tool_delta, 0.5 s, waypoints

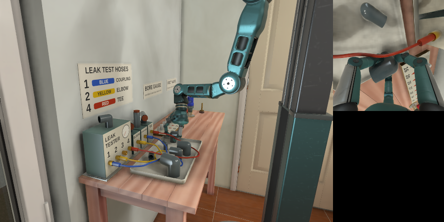R 39 372 957, -25 94 21, -30 -28 91, 34, tips 0 -25 152, 21 12 151, -23 13 152. Base. Camera 1211, 0 24 97, 100 -1 0

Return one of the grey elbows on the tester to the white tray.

R500500500500500500502t500499500i501500500m499500500 B500500500
